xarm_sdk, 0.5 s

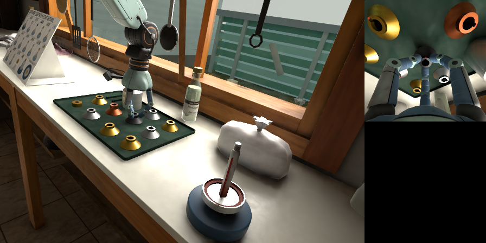R 434 259 37, -1 0 -100, 62 78 -1, 22, tips 0 -18 146, 16 10 147, -17 10 147. Base. Camera 326 -442 351, 34 84 -41, 94 -30 16
arm.set_servo_cartesian([434.4, 258.8, 37.4, -179.6, -0.4, 141.4])
arm.set_gripper_position(130)
arm.move_thumb(0.0, -17.8, 146.5)
arm.move_index(16.2, 9.6, 146.7)
arm.move_middle(-17.4, 9.7, 146.5)
base.move(0.0, 0.0, 0.0)

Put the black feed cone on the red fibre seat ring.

arm.set_servo_cartesian([434.2, 259.7, 60.6, -179.5, -0.5, 141.4])
arm.set_gripper_position(41)
arm.move_thumb(0.0, -11.8, 143.8)
arm.move_index(8.9, 4.4, 142.9)
arm.move_middle(-10.4, 6.7, 143.6)
base.move(-0.1, 0.0, 0.0)
